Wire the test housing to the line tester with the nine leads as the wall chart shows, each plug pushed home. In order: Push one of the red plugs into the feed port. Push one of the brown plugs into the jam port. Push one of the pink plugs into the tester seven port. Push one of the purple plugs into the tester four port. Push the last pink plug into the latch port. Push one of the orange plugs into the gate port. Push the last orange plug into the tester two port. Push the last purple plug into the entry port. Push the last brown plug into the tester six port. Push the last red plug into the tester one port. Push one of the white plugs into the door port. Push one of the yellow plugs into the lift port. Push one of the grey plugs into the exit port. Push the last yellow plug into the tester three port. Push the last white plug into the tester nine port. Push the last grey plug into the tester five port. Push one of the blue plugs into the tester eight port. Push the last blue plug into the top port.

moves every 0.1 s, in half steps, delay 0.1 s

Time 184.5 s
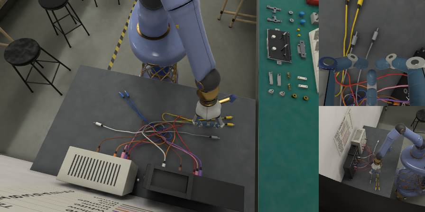C566 R555674309525594477478483404014t500485632i513507632m487508633e502556367

R577536541495438486500
R574534540493440480500
R572536537492444476500
R558542532496454478500
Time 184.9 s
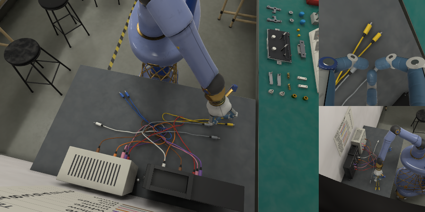C566 R572682318542590489520478404014t500485632i513507632m487508633e497567358

R544548523497464482500
R525550514499478488500
R511544505
R501528502
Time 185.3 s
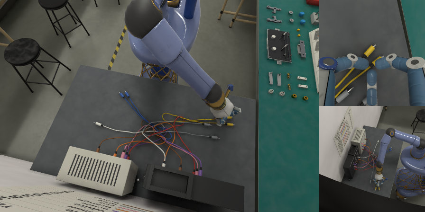C566 R580692323552585498539474411014t500485632i513507632m487508633e492583348

R500510500499500498500
hold
R500498500
hold
hold
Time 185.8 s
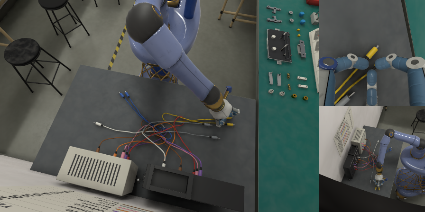C566 R580694323553585498539474412014t500485632i513507632m487508633e492586347

R501502502
R502506503497500500500
R505510504497502500500
R505510504497502500500
R502510503497502500500
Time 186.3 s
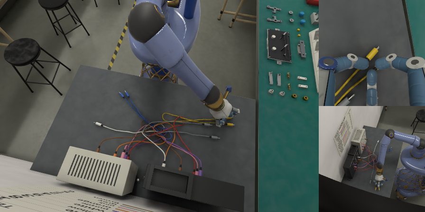C566 R581696323553584497538472412014t500485632i513507632m487508633e494585347

R502508503497502500500
R502510503497500500500
R503510500497500500500
R501510502
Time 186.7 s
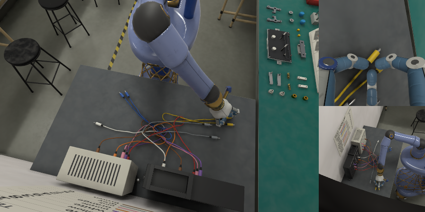C566 R582698324554584494537470412014t500485632i513507632m487508633e497585347

R501510502
R500510500
R500510500
R500510500
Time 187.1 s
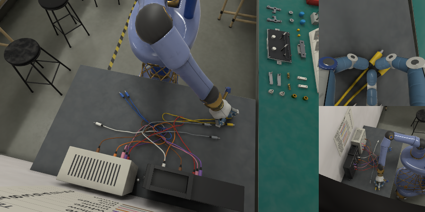C566 R582700324554584494537470412014t500485632i513507632m487508633e498586346

R500510500t500501501m501499500
R500498500t500505500i496498500m504497500
R500498500i496498501
Rt500505500m504497500
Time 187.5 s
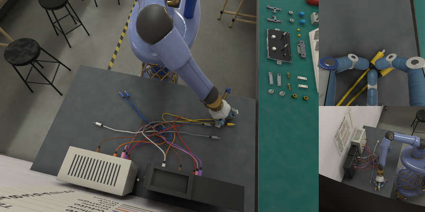C566 R582701324553584494537470412012t500487633i512507632m488508633e499586346

Rt500504500i496497500m504497500
Rt500500499i499499499m501499499
Rt500502498i496498497m504497496
Rt500505497i494496496m507495494
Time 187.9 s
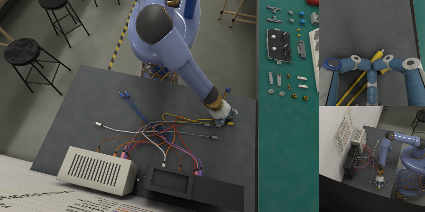C566 R582701324554584494537470412005t500490633i509505633m490506634e499586346

Rt500507496i492496495m509494493
Rt500504498i496498498m506496497
R500502500
R500498500
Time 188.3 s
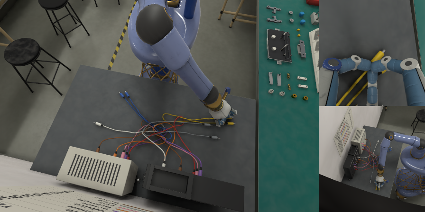C566 R582701324554584494537470412001t500491633i505503630m492506633e499586346

R500492500
R500486500503500500500
R502482499508500501500
R500482497
